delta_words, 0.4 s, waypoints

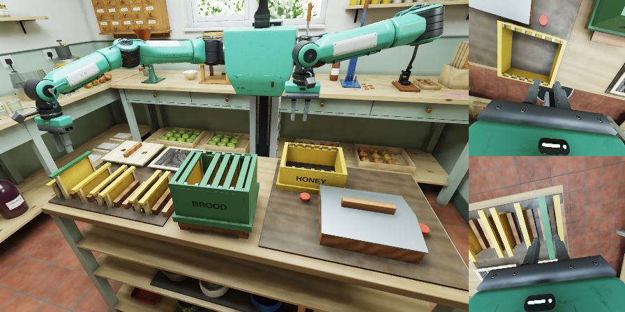R -630 398 735, -2 100 -8, -96 1 27, 30. L 217 326 779, 0 100 0, -98 0 20, 30. Camera 587, -2 52 85, 100 4 0

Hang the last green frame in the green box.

R left 1 down 60 away 1 L right 0 tipaway 0
